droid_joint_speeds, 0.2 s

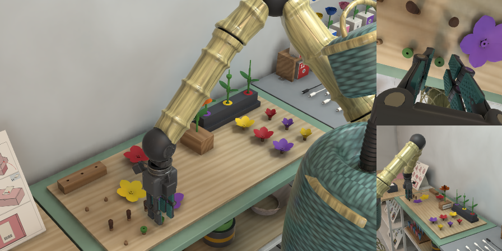R joints 132 0 53 115 -55 -46 90, 524 168 57, 0 1 -100, -6 -100 -1, 29. Torso joints 547. Base. Camera -335 905 1126, 59 -58 -57, -70 -72 0

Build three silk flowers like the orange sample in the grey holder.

[-0.08, -0.03, -0.04, 0.01, -0.12, 0.06, 0.09, 0.74, 0.007, 0.000, 0.000, 0.00]
